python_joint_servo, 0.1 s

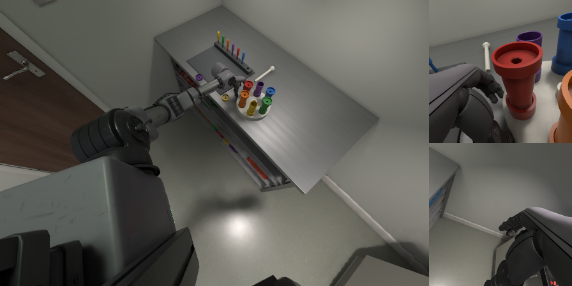R joints -9 120 130 72 -39 61, 485 -385 1224, 0 0 -100, 100 0 0, 96, tips 15 -12 123, 26 105 124, 5 106 125, -16 106 122, -40 102 103. L joints 15 40 70 50 -48 18, 555 561 891, 18 -35 -92, -89 -46 0, 54, tips 11 -11 124, 24 -80 125, 5 -80 125, -11 -40 66, -27 -37 59. Torso joints 766. Base. Head 69 69. Camera 180 53 1613, 13 34 -93, 93 -36 0
right.servo_j([-0.159, 2.096, 2.261, 1.261, -0.681, 1.067])
right.gripper.move(0.096)
right.move_thumb(0.015, -0.012, 0.123)
right.move_index(0.026, 0.105, 0.124)
right.move_middle(0.005, 0.106, 0.125)
right.move_ring(-0.016, 0.106, 0.122)
right.move_little(-0.040, 0.102, 0.103)
left.servo_j([0.267, 0.700, 1.220, 0.874, -0.843, 0.315])
left.gripper.move(0.054)
left.move_thumb(0.011, -0.011, 0.124)
left.move_index(0.024, -0.080, 0.125)
left.move_middle(0.005, -0.080, 0.125)
left.move_ring(-0.011, -0.040, 0.066)
left.move_little(-0.027, -0.037, 0.059)
torso.move(0.766)
base.move(0.000, 0.000, 0.000)
head.move(1.199, 1.199)

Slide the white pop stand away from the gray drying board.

right.servo_j([-0.157, 2.097, 2.258, 1.267, -0.681, 1.061])
left.servo_j([0.287, 0.652, 1.232, 0.810, -0.852, 0.354])
left.gripper.move(0.051)
left.move_thumb(0.022, -0.015, 0.124)
left.move_index(0.023, -0.080, 0.125)
left.move_ring(-0.012, -0.040, 0.066)
base.move(0.000, 0.000, 0.001)
